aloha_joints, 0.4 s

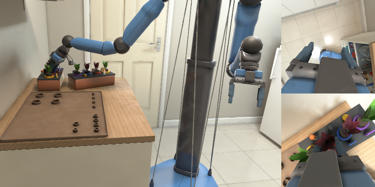R joints 74 29 67 -2 -62 3, 255 -847 107, 13 -55 -82, -97 -23 0, 44. L joints 10 -10 136 0 -104 0, 410 273 177, 37 7 -93, 17 -99 -1, 94. Torso joints 787. Base. Camera 1378 248 495, -87 -37 -33, -41 91 5
[0.168, -0.177, 2.377, -0.007, -1.817, 0.001, 1.00, 1.290, 0.510, 1.174, -0.032, -1.084, 0.058, 0.47, 0.787, 0.000, 0.000, 0.000]

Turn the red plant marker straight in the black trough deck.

[0.169, -0.177, 2.377, -0.007, -1.817, 0.000, 1.00, 1.290, 0.449, 1.354, -0.030, -1.203, 0.054, 0.47, 0.787, 0.000, 0.000, 0.000]
